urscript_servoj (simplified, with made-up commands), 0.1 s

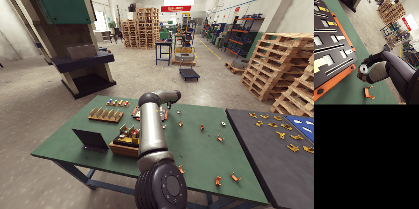R joints 121 63 -82 64 97 -44 -68, 78 -763 909, 1 0 -100, 26 -96 1, 21, tips 13 21 104, 21 54 106, 5 54 105, -9 37 47. Torso joints 770. Base. Head -80 38. Camera 57 -86 1457, 14 -78 -61, -98 -17 -1
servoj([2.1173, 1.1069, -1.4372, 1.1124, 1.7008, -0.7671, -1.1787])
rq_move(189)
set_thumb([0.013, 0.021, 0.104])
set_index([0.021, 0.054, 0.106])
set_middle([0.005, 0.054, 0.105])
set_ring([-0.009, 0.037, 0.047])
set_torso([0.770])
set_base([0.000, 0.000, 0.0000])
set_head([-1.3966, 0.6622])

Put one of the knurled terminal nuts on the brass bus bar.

servoj([2.1169, 1.1050, -1.4377, 1.1137, 1.7010, -0.7671, -1.1786])
rq_move(236)
set_thumb([0.014, 0.033, 0.101])
set_index([0.019, 0.047, 0.104])
set_middle([0.005, 0.050, 0.104])
set_ring([-0.009, 0.037, 0.046])
set_base([0.044, -0.013, -0.0017])
